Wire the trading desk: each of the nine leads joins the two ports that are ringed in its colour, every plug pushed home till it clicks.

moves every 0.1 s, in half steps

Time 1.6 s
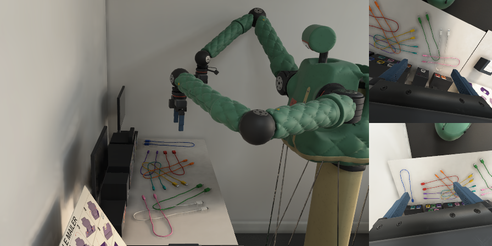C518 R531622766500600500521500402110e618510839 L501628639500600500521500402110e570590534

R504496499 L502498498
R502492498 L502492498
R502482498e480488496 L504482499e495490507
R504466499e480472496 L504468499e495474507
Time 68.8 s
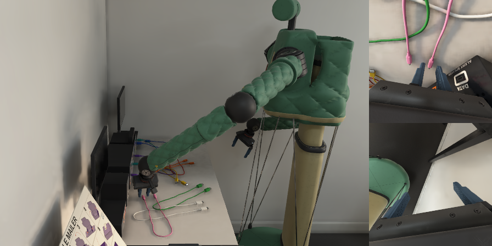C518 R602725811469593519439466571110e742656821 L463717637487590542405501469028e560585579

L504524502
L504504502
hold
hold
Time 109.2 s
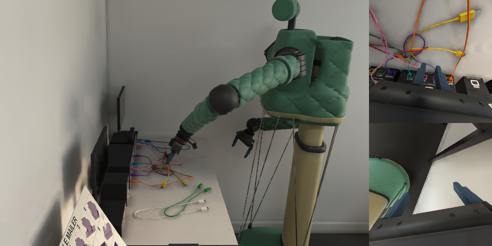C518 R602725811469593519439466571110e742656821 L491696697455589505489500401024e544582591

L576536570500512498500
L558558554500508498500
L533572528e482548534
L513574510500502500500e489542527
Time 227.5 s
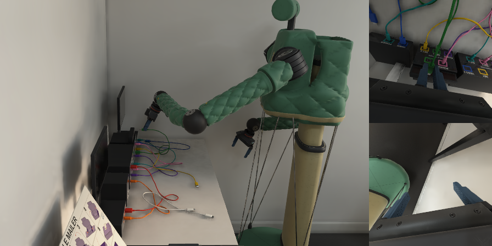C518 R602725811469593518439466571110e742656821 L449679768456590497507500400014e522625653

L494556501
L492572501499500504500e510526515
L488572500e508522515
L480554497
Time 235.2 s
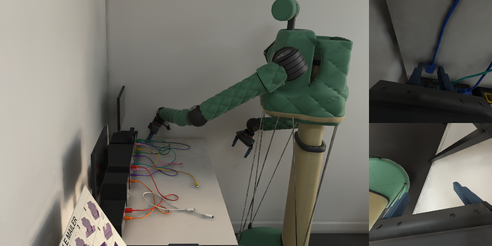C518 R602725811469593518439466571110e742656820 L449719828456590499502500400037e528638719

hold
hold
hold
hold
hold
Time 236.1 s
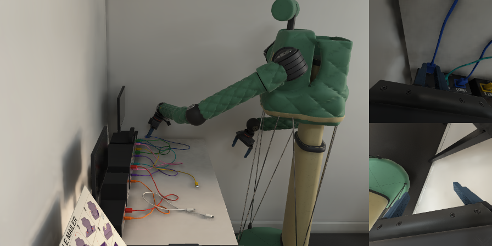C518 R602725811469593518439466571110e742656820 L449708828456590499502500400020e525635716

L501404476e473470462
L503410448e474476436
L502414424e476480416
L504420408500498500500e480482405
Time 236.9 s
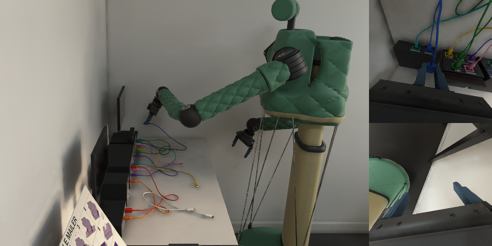C518 R602725811469593518439466572110e742656821 L450676793455590499503500400020e517626678

L504458386500498498500e507484396
L503466381e513486397
L504476375500498500500e520488392
L503486377500498500500e527490397
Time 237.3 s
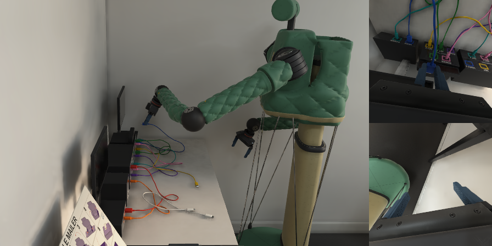C518 R602725811469593518439466571110e742656821 L450670768456590499505501400020e520623655

L504500375e533492397
L505512380500498500500e539494400
L505522382e542494407
L505528384500498500500e545496413
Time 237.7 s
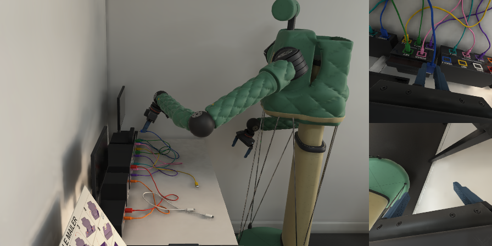C518 R602725811469593518439466571110e742656821 L451673742456590498506501400020e528621632

L505530400e541498429
L504524424498498500500e531498447
L502514456e518498472
L502506482
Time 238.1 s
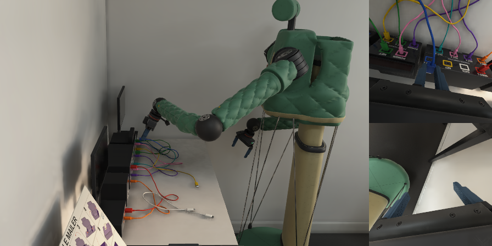C518 R602725811469593519439466571110e742656821 L451678727456590497507500400020e535620620

hold
hold
hold
hold
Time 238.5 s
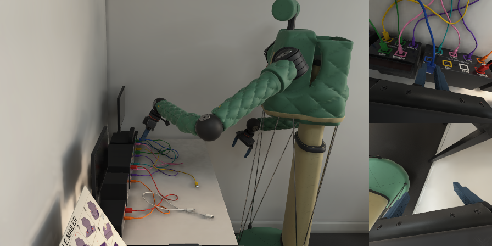C518 R602725811469593518439466571110e742656821 L451679727456590497507500400020e536620619

hold
L501496504
hold
hold
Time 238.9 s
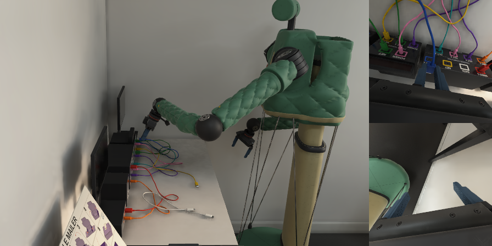C518 R602725811469593519439466571110e742656821 L451678728456590497507500400020e536620620

hold
L500522502
L498550502
L496570501
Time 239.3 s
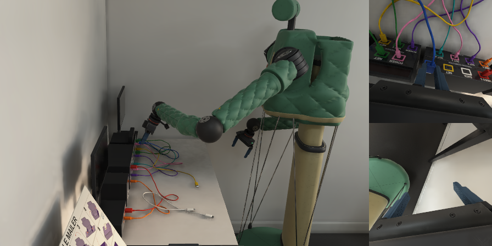C518 R602725811469593519439466571110e742656821 L450686728456590497507500400020e536623621

L492572501e504526519
L484550500500498500500
L476524499
L478506499
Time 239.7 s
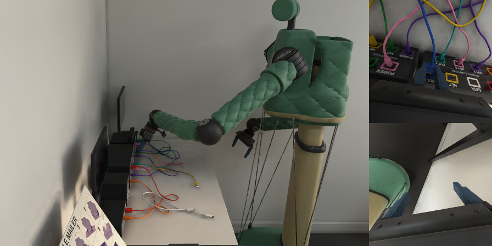C518 R602725811469593519439466571110e742656821 L446696727457590497508500400020e536627624

L482500500
L484496500
L482496500
L476496499
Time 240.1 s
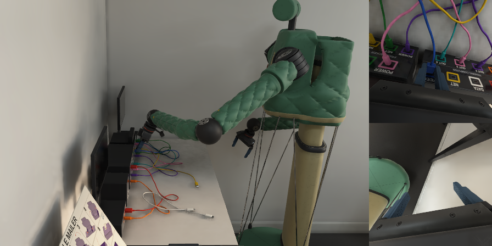C518 R602725811469593519439465571110e742656821 L444696727458591497508500400020e536627626

L474496499
hold
hold
L492496501
L502496502
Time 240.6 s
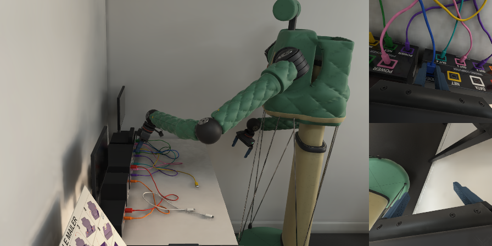C518 R602725811469593519439466571110e742657821 L443696727458591497507500400020e535627626

hold
L504496502
hold
hold
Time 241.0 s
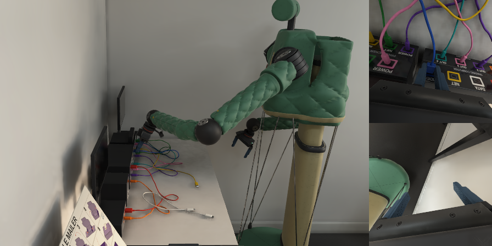C518 R602725811469593519439466571110e742656821 L443696727457590497508500400020e536627626

L502496502500502500513
hold
hold
hold
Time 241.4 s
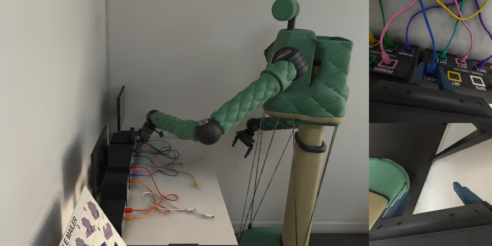C518 R602725811469593519439466571110e742656821 L443696727457590497507500400033e536627626

L510482501
L526458503e498484488
L535438492e502474472
L536432472e511470457
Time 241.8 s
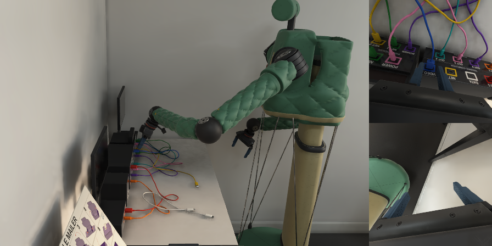C518 R602725811469593518439466571110e742656821 L447689727457590497507500400033e536624622

L527468463e519484460
L510530465500500502500e521506478
L499570476e517524496
L497570490e511526507
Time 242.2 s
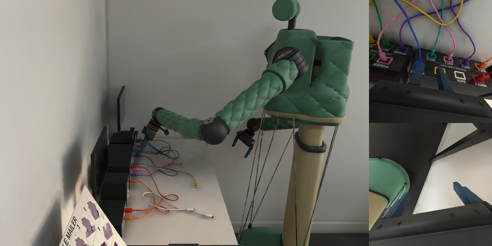C518 R602725810469593519439465571110e742656821 L450692719456590497507500400033e540623616

L500548500
L504518502
hold
hold
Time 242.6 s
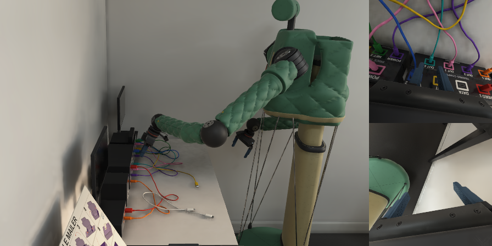C518 R602725811469593518439466571110e742656821 L450699719456590497507500400033e541626617

hold
L492516501500500498487
L482534500
L478544499
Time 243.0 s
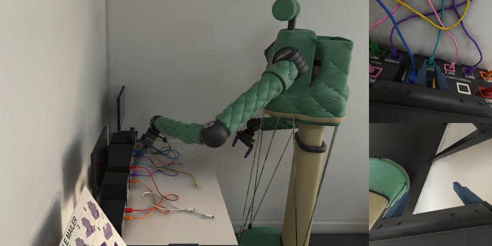C518 R602725811469593519439466571110e742656821 L448702719457590497507500400020e541628618

L480544499
L486540500
L488530500e494508515
L494514501
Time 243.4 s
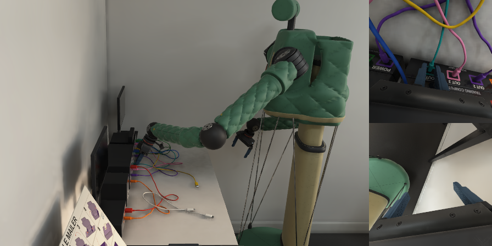C518 R602725811469593519439466571110e742656821 L444712718457590497507500400020e541631622

hold
hold
hold
L502496502500500500480
hold
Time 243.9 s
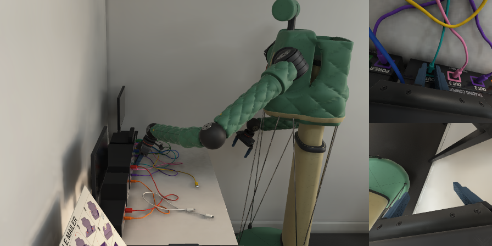C518 R602725811469593519439466571110e742656821 L444712718457590497507500400020e540631622

hold
hold
L500496502
L494496501
L488496500
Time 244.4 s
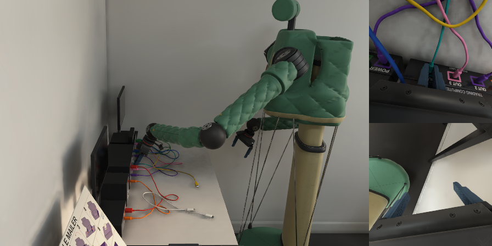C518 R602725811469593519439466571110e742656821 L444712718457590497507500400011e540631623

L482498500
L480498499
hold
L486498500
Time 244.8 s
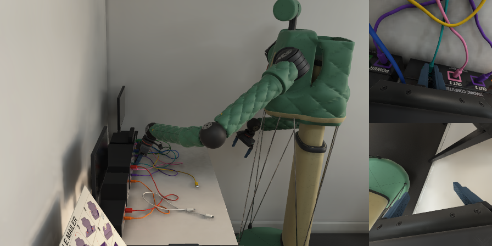C518 R602725811469593519439465571110e742657821 L444712718458591497507500400011e540631624

L496498499
L502498500
hold
hold
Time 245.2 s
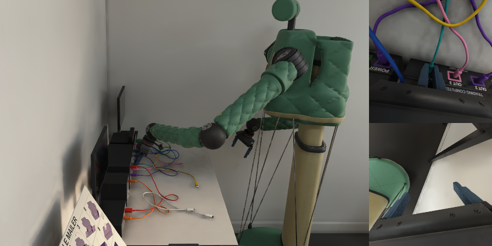C518 R601725811469593519439466571110e742657821 L444712718457590497507500400011e540631623

hold
hold
L502496502500500502510
L502496502500500500509
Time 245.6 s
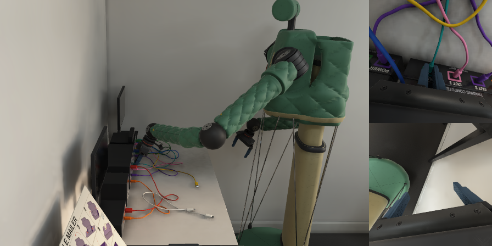C518 R602725811469593519439466571110e742657821 L444712718457590497507500400011e540631623

L502496502500500500500
hold
L512488502
L530470502
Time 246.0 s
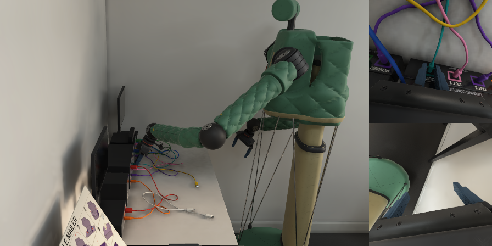C518 R602725811469593519439466571110e742656821 L444712718457590497507500400020e541631622

L544448504
L548426504e506474470
L544410506e500466470
L540396503e498464471
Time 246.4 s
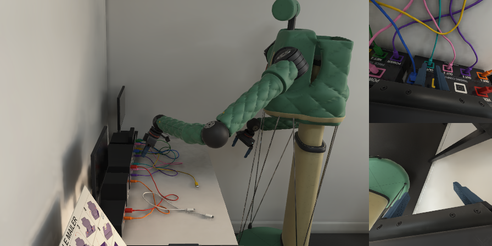C518 R602724811469593519439466571110e742656821 L454697719456590497507500400020e542626615

L549410492500486500500e505476472
L568444470500464500500e520494472
L586480454500448500500e531514476
L595496448500438500500e537522478
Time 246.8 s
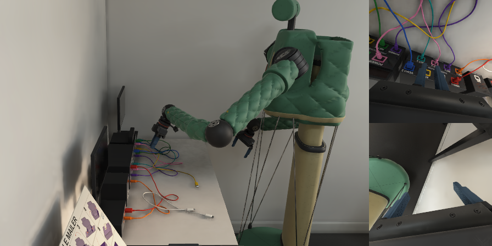C518 R602725811469593518439466571110e742656821 L465685715457590490524501403020e547624608

L598506446498436500500e539528481
L600512442498434500500e542530483
L600522442498432500500e547534482
L596530444498432500500e548534484
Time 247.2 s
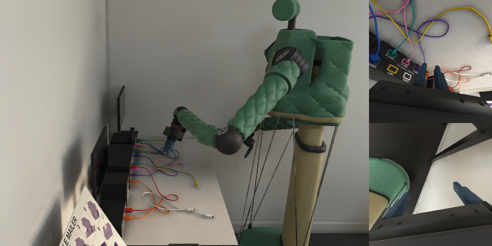C518 R602725811469593519439466571110e742656821 L486687703466590472566501425020e556630604

L598536444498434498500e555536483
L598532444500434500500e557532479
L600528442498434500500e562528474
L598522444498434500500e564522472
